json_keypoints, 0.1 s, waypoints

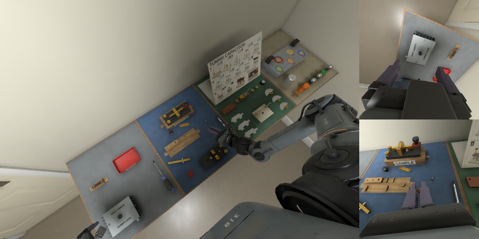R 318 -344 87, 80 12 -59, 15 -99 0, 12. L 221 325 219, 11 -9 -99, 99 14 10, 94. Base. Head -36 69. Camera 205 -33 956, 29 -22 -93, -59 -81 0
{"right": {"points": [222.4, -358.6, 158.1, 315.9, -328.1, 87.5, 320.8, -360.2, 87.5]}, "left": {"points": [207.3, 335.6, 337.8, 277.1, 332.6, 224.8, 164.7, 317.1, 213.4]}, "base": [0.0, 0.0, 0.000], "head": [-0.635, 1.198]}

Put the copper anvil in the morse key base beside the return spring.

{"right": {"points": [210.8, -362.3, 160.1, 297.5, -316.9, 89.9, 304.9, -335.5, 89.9]}, "left": {"points": [207.6, 335.6, 338.6, 277.4, 332.7, 225.6, 165.1, 317.2, 214.1]}, "base": [0.2, -0.1, 0.001], "head": [-0.633, 1.198]}
